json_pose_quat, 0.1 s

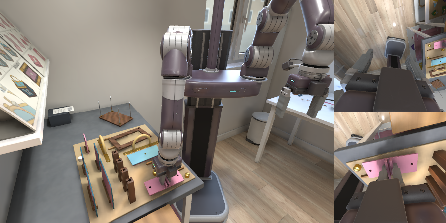R 439 -256 40, -16 -8 -98, 47 -88 -1, 17. L 427 164 324, 0 0 -100, 0 -100 0, 94. Base. Camera 923 -259 578, -89 2 -45, 1 100 1
{"right": {"position": [0.439, -0.256, 0.040], "rotation": [0.018, 0.967, 0.240, -0.089], "gripper": 0.017}, "left": {"position": [0.427, 0.164, 0.324], "rotation": [0.000, -1.000, 0.000, 0.001], "gripper": 0.094}, "base": [0.000, 0.000, 0.000]}

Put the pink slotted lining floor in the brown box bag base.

{"right": {"position": [0.432, -0.260, 0.078], "rotation": [0.012, 0.970, 0.232, -0.071], "gripper": 0.000}}
